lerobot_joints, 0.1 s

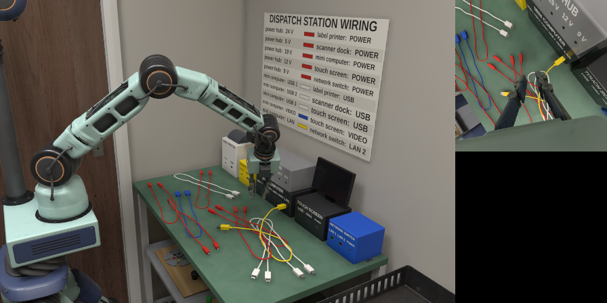R joints 27 46 15 80 15 54 -92, 629 -74 119, 15 36 -92, 92 -39 0, 25. Torso joints 342. Base. Camera -63 -1112 730, 45 82 -35, 88 -48 1
{"j1.pos": 27.2, "j2.pos": 45.6, "j3.pos": 15.5, "j4.pos": 80.2, "j5.pos": 14.6, "j6.pos": 53.8, "j7.pos": -92.0, "grip.pos": 18, "t1.pos": 341.8, "forward.pos": 0.0, "left.pos": 0.0, "turn_left.pos": 0.0}

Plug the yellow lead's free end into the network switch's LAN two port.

{"j1.pos": 28.0, "j2.pos": 49.1, "j3.pos": 17.3, "j4.pos": 74.2, "j5.pos": 10.9, "j6.pos": 63.9, "j7.pos": -106.6, "grip.pos": 18, "t1.pos": 340.9, "forward.pos": 0.0, "left.pos": 0.0, "turn_left.pos": 0.0}
